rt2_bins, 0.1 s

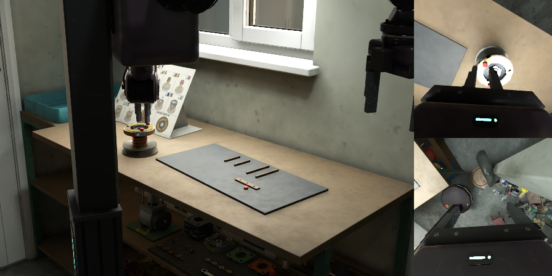R 343 -494 1227, 0 0 -100, 0 -100 0, 110. L 143 588 942, 0 0 -100, -68 73 0, 26. Base. Camera -236 -1201 1466, 31 90 -31, 94 -33 0

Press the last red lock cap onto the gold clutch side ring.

0 128 128 128 128 128 128 0 138 124 132 129 129 108 202 128 128 128
